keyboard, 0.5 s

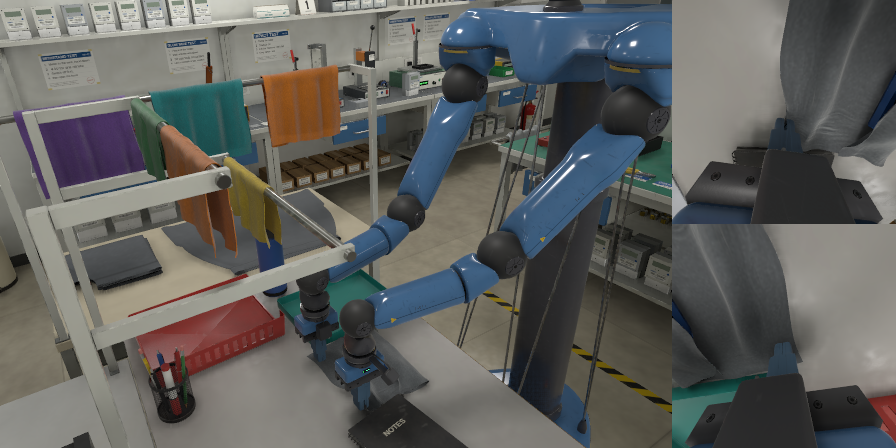R -83 820 929, 1 100 0, -86 0 -51, 0. L 12 821 777, 0 100 0, 86 0 51, 2. Base. Camera 834, -2 45 89, 100 5 0

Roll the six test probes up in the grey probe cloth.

R> a4 r3 s2 i2 l2 z33 L> w1 z3
